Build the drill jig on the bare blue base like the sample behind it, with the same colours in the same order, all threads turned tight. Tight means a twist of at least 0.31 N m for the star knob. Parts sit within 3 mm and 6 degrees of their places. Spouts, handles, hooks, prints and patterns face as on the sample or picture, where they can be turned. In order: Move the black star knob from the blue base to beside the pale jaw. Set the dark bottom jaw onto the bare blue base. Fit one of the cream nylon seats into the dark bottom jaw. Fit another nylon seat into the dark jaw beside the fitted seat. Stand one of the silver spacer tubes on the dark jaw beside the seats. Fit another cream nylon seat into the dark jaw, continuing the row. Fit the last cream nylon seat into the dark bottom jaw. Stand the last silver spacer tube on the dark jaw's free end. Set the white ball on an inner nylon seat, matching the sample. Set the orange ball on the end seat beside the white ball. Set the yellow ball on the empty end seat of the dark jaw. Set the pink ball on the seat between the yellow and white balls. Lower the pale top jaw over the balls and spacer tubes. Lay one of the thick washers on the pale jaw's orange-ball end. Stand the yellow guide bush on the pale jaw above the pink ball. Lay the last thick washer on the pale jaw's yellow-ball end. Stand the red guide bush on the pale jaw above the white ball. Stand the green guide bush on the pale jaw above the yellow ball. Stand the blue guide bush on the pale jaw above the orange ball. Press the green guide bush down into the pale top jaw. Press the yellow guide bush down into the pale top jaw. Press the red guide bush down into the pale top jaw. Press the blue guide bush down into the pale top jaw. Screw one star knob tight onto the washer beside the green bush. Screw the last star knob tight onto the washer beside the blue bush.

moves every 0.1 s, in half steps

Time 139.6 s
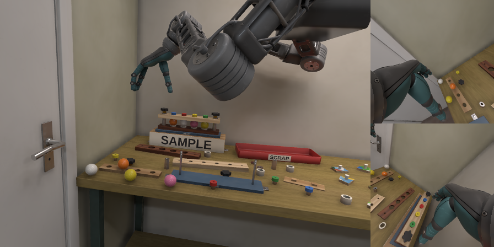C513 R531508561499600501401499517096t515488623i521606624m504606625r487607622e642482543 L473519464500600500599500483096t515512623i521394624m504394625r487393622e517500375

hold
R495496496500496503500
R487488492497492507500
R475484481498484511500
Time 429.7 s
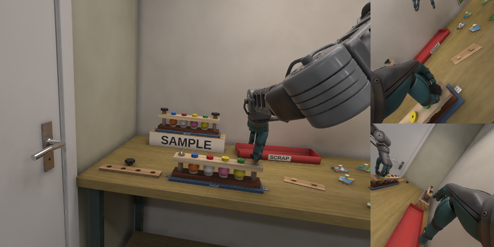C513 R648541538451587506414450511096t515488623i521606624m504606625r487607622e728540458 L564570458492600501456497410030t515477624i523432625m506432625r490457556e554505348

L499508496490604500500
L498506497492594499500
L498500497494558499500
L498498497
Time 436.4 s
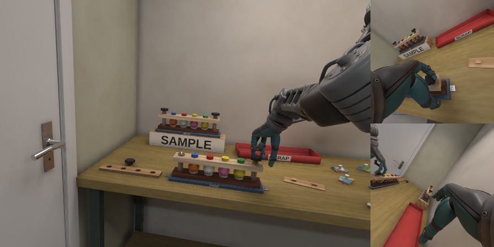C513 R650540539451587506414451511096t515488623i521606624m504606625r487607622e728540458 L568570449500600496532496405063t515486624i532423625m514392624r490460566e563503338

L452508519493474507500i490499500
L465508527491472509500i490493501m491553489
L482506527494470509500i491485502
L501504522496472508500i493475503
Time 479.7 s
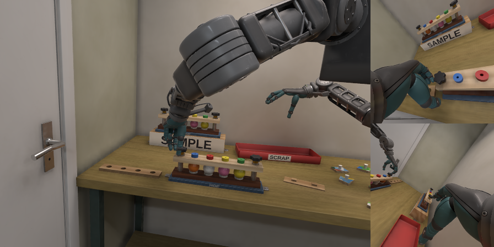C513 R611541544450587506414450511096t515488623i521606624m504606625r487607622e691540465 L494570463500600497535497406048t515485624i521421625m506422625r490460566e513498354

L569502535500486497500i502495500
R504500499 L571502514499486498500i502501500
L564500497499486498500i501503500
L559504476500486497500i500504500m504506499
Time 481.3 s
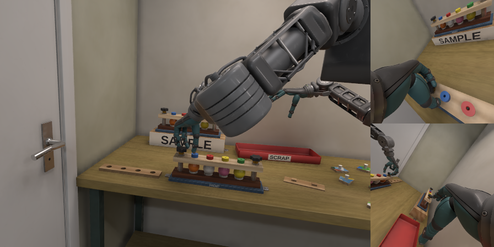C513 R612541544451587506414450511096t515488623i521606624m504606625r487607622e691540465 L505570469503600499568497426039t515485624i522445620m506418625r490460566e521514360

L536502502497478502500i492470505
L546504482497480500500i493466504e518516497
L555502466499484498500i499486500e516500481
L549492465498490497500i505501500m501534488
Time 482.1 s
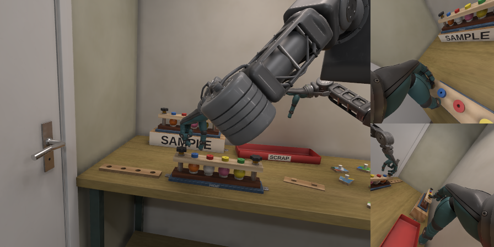C513 R612541544451587506414450511096t515488623i521606624m504606625r487607622e691540465 L508567467502600497577496437037t515485624i523421625m505446615r490460566e523517360

L437498518m501480508
L462502512m501477509
Lm500485504
Lm500493502
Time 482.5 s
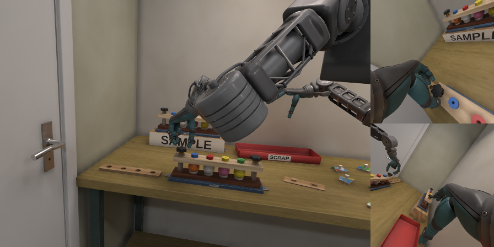C513 R612541544451587506414450511096t515488623i521606624m504606625r487607622e691540465 L499566469502600497578497437047t515485624i523421625m506424625r490460566e521517363

hold
hold
L501510502
L501520502t500494500i500505500m500505500
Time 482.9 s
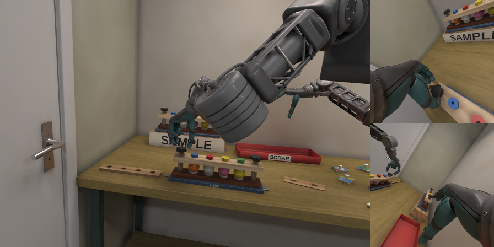C513 R611541544451587506414450511096t515488623i521606624m504606625r487607622e691540465 L499567469502600498578497437049t515485624i523421625m506421625r490460566e521517363

L501524502
L500518500t500495500i500505500m500505500
L500510500t500496500i500504500m500505500
Lt500496500i500504500m500505500
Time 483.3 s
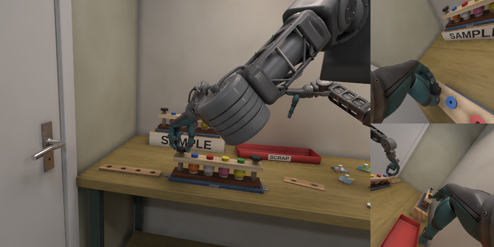C513 R612541544451587506414450511096t515488623i521606624m504606625r487607622e691540465 L500571469502600497578497437036t515479624i523428625m506428626r490460566e522518363

Lt500496500i500504500m500501500
Lt500501500i500504500
Li500504500
L500502500500506500500t500492498i500503499m500505498
L502502499502536499500t502478495i499508498m500511497r500500498
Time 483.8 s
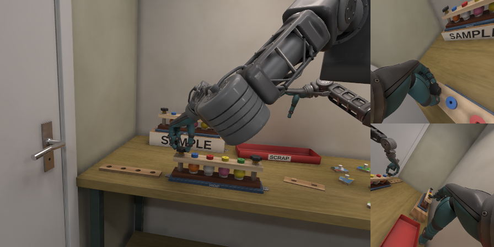C513 R611541544451587506414450511096t515488623i521606624m504606625r487607622e691540465 L499571469502600498577497436034t515479624i524431625m506428625r490460566e522518363

L503502498500568497500t502473493i499511497m500513496r500500497
L503502498501588494500t502474492i499512497m500513496r500500497
L504504499501592494500t498473491i498516496m500515495r500500497
L507504500502590496500t495470488i498518494m500515494r500500497e455434502
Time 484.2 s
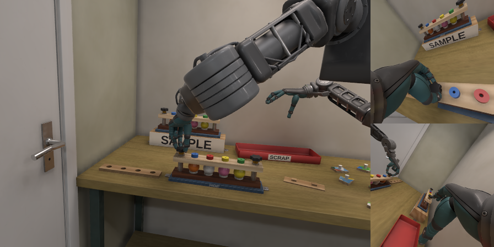C513 R611541544450587506414450511096t515488623i521606624m504606625r487607622e691540465 L499571469502600497543496410029t522475624i523430625m505430625r490460563e514505359

L509504499502584496500t493468488i498519494m500515494e457444516
L508504497501568494500t491469488r500499497e467460519
L508504497499550496500t489470488i500520494m501514495e480480517
L504502499500498500500t486470488r500499497e502502499
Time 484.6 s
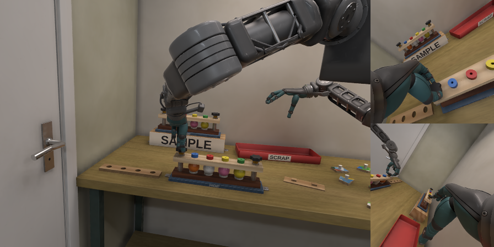C513 R611541544451587506414450511096t515488623i521606624m504606625r487607622e691540465 L498570470502600498494498400027t526473624i521429625m504432624r490459559e508497362

hold
Lt484469487r500499498
L503502498
Lt485469487r500499499
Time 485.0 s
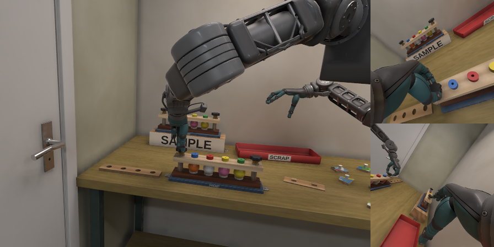C513 R611541544451587506414450511096t515488623i521606624m504606625r487607622e691540465 L498570470501600498500498400028t523474624i523430625m505432625r490458556e509498361

Lt490471489i499517495m500513495
Lt494487497i500508498m501506498
Lt500501500i500499500m500499500
Lt500503500i500498500m500498500
L503502498t499504500i500496500m500496500
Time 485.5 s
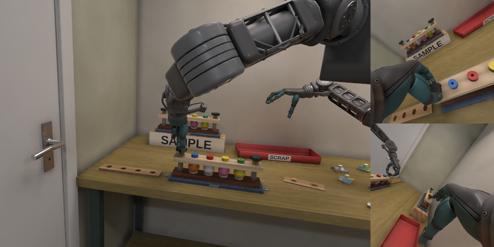C513 R611541544451587506414450511096t515488623i521606624m504606625r487607622e691540465 L498570470501600498499498400032t525476624i522427625m505429625r490457556e509498361

Lt495511500i501491500m501491500r500502504
Lt494509500i501491500m501490500r500501505
Lt494506500i501496500m501495500r500501506
Lt495501500i501501500r500501506
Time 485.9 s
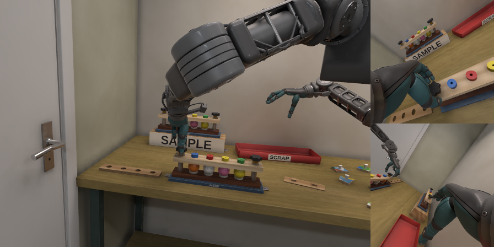C513 R612541544451587506414450511096t515488623i521606624m504606625r487607622e691540465 L499571469501600498499498400051t518485624i523419625m506420625r490459561e509498361

Lr500501505
L500498500i500502500m500501500
L500482500
L500460500r500500501
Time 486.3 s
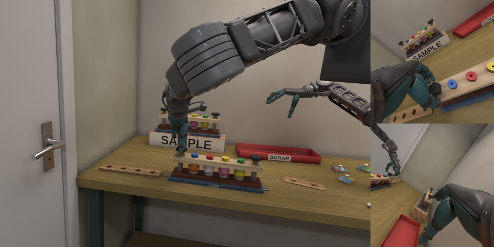C513 R612541544451587506414450511096t515488623i521606624m504606625r487607622e691540465 L499568469502600498499498400049t516485624i524421625m506421625r490460565e509497360

R499500498 L499432498
L497410495
L496398483
L492398471
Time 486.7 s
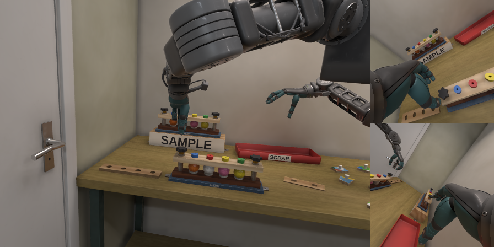C513 R611541544451587506414450511096t515488623i521606624m504606625r487607622e691540465 L498551467501600498499498400049t516485624i524421625m506421625r490460566e507488357

L493426459
L492460454
L495488465
L497498482
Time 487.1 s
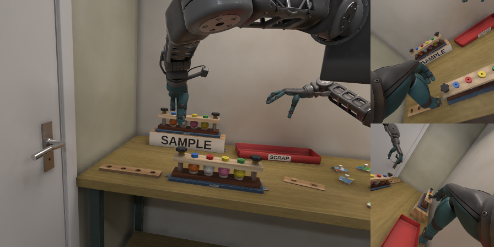C513 R611541544451587506414450511096t515488623i521606624m504606625r487607622e691540465 L497543460501600498498498400049t516485624i524421625m506421625r490460566e508473351

hold
hold
hold
hold
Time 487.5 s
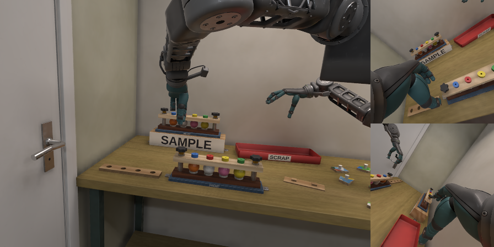C513 R611541544451587506414450511096t515488623i521606624m504606625r487607622e691540465 L497543460501600498498498400049t516485624i524421625m506421625r490460566e508473350

hold
hold
hold
hold
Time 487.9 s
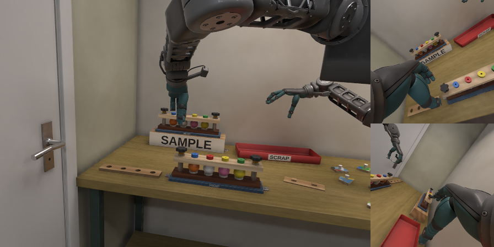C513 R611541544451587506414450511096t515488623i521606624m504606625r487607622e691540465 L497543460501600498498498400049t516485624i524421625m506421625r490460566e508473350

done
